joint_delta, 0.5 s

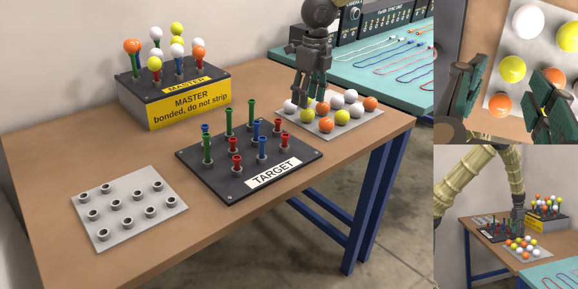R joints 154 35 7 122 -52 -44 50, 607 -340 84, 0 1 -100, -29 -96 -1, 54. Torso joints 508. Camera 257 475 514, 54 -63 -56, -78 -63 -4

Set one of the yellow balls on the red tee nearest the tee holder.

R492502490499488510501500
